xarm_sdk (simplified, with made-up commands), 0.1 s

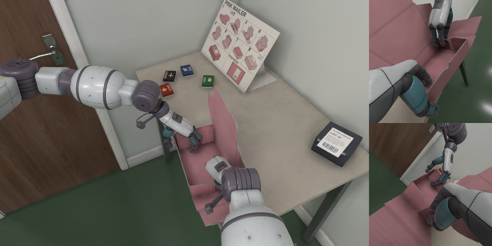R 750 -82 45, 26 1 -97, 24 97 8, 0, tips 19 48 151, 26 65 153, 5 64 154. L 747 144 35, -4 6 -100, -66 75 7, 67, tips 21 -15 153, 30 -102 154, 6 -103 154. Base. Camera 390 -424 864, 39 57 -72, 78 -62 -7
right.set_servo_cartesian([750.4, -81.5, 45.4, 175.5, 14.1, 165.1])
right.set_gripper_position(0)
right.move_thumb(19.2, 48.2, 151.3)
right.move_index(26.1, 65.1, 153.1)
right.move_middle(5.0, 64.1, 154.2)
left.set_servo_cartesian([747.4, 143.7, 34.8, 176.1, 0.5, -138.4])
left.set_gripper_position(481)
left.move_thumb(21.0, -14.5, 153.2)
left.move_index(29.8, -101.6, 154.4)
left.move_middle(5.6, -103.0, 154.2)
base.move(0.0, 0.0, 0.0)

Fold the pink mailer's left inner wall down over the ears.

right.set_servo_cartesian([751.6, -83.7, 35.5, 175.8, 13.5, 165.1])
right.move_thumb(26.0, 80.6, 136.0)
right.move_index(29.2, 44.1, 142.9)
right.move_middle(6.6, 52.2, 148.4)
left.set_servo_cartesian([752.4, 151.9, 33.8, 176.6, 0.5, -146.9])
left.set_gripper_position(531)
left.move_thumb(21.1, -10.9, 153.2)
left.move_index(29.8, -105.5, 154.4)
left.move_middle(5.6, -107.1, 154.2)
base.move(0.2, 0.0, 0.0)
